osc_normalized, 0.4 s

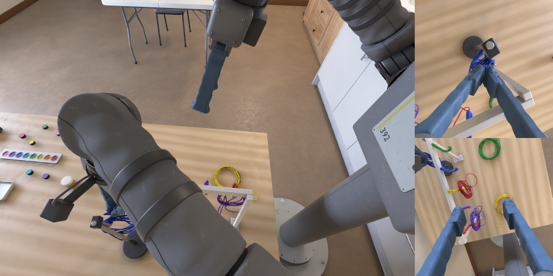R 542 0 458, 26 6 -96, -11 -99 -9, 60. L 722 185 269, 23 19 -95, 86 -51 11, 0. Camera 506 287 707, 7 -58 -81, -99 -12 0

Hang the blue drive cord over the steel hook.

[0.000, 0.000, 0.000, 0.000, 0.000, 0.000, 0.03, 0.093, 0.023, -0.025, -0.071, -0.135, 0.639, 1.00]
